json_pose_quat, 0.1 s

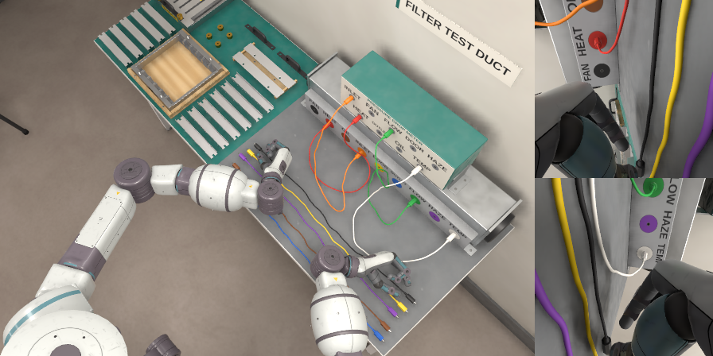R 888 -328 36, 6 -87 -48, 100 3 8, 9, tips 22 37 153, 23 80 155, 9 54 93. L 895 301 34, 2 88 -48, -100 -2 -8, 10, tips 21 -37 153, 23 -80 155, 9 -55 93. Base. Camera 546 -370 1479, 18 37 -91, 75 -65 -12
{"right": {"position": [0.888, -0.328, 0.036], "rotation": [0.387, 0.615, 0.603, -0.330], "gripper": 0.009, "thumb": [0.022, 0.037, 0.153], "index": [0.023, 0.080, 0.155], "middle": [0.009, 0.054, 0.093]}, "left": {"position": [0.895, 0.301, 0.034], "rotation": [0.381, -0.628, 0.587, 0.340], "gripper": 0.010, "thumb": [0.021, -0.037, 0.153], "index": [0.023, -0.080, 0.155], "middle": [0.009, -0.055, 0.093]}, "base": [0.000, 0.000, 0.000]}

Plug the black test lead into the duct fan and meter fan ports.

{"right": {"position": [0.889, -0.335, 0.020], "rotation": [0.387, 0.614, 0.604, -0.329], "index": [0.023, 0.080, 0.154]}, "left": {"position": [0.895, 0.308, 0.020], "rotation": [0.382, -0.628, 0.586, 0.339], "thumb": [0.021, -0.036, 0.153], "index": [0.023, -0.079, 0.155], "middle": [0.009, -0.055, 0.092]}}
